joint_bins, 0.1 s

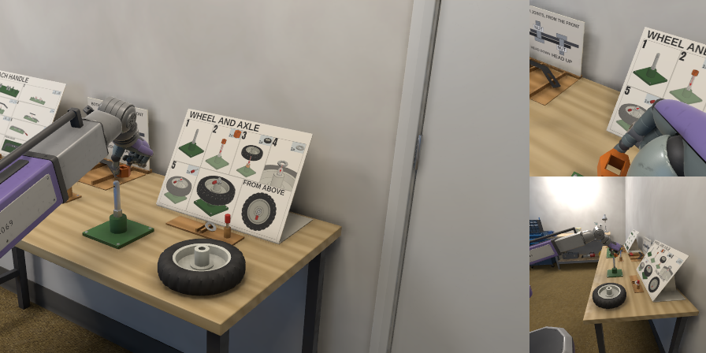R joints 37 103 131 15 -62 17, 671 -374 980, 31 28 -91, 68 -74 0, 8, tips 15 27 121, 15 69 123, 7 32 72, -8 28 66, -17 31 57. Torso joints 514. Base. Camera -730 -297 1473, 89 -29 -34, -29 -95 4

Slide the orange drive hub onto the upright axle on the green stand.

127 127 125 126 130 131 0 128 128 128 128 128 128 128 128 128 128 129 127 128 128 128 128 128 128 128
